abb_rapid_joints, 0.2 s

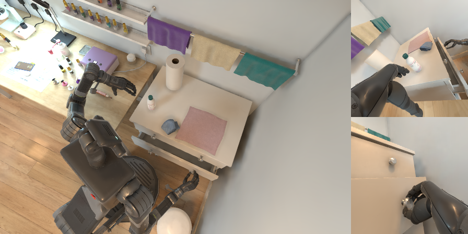R joints -12 15 -1 75 22 46 38, 400 -320 50, 89 29 -35, 45 -60 66, 25, tips 15 28 124, 22 68 126, 4 68 125, -13 63 122, -28 65 110. L joints 33 51 18 129 92 -98 -8, 391 279 431, 11 -14 -98, -63 75 -18, 96, tips 15 12 123, 21 -106 124, 4 -106 125, -13 -107 122, -28 -104 102. Torso joints 156. Base. Camera 148 -302 1397, 33 25 -91, 69 -73 5
T_ROB_R: MoveAbsJ [-12.5,14.5,-0.8,75.1,22.0,45.9,38.1], vmax, fine, tool0;
T_ROB_R: g_MoveTo 25.1;
T_ROB_R: Set_thumb [15.3,27.9,123.9];
T_ROB_R: Set_index [21.9,68.2,125.6];
T_ROB_R: Set_middle [3.7,67.8,125.0];
T_ROB_R: Set_ring [-12.8,63.4,121.7];
T_ROB_R: Set_little [-27.7,65.4,109.5];
T_ROB_L: MoveAbsJ [33.0,51.2,18.4,129.4,91.7,-98.0,-8.1], vmax, fine, tool0;
T_ROB_L: g_MoveTo 96.0;
T_ROB_L: Set_thumb [15.1,12.0,123.1];
T_ROB_L: Set_index [21.1,-105.7,124.2];
T_ROB_L: Set_middle [4.0,-106.2,125.3];
T_ROB_L: Set_ring [-12.5,-106.9,121.5];
T_ROB_L: Set_little [-28.1,-104.4,102.2];
Set_torso [156.3];
Set_base [0.0,0.0,0.0];

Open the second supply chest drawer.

T_ROB_R: MoveAbsJ [-15.7,15.4,-0.3,76.0,22.2,48.2,39.2], vmax, fine, tool0;
T_ROB_R: g_MoveTo 10.3;
T_ROB_R: Set_thumb [18.1,54.7,113.9];
T_ROB_R: Set_index [20.6,52.3,120.9];
T_ROB_R: Set_middle [3.9,60.0,122.4];
T_ROB_R: Set_ring [-12.8,63.3,121.7];
T_ROB_R: Set_little [-27.6,65.2,109.5];
Set_base [0.1,0.0,0.0];
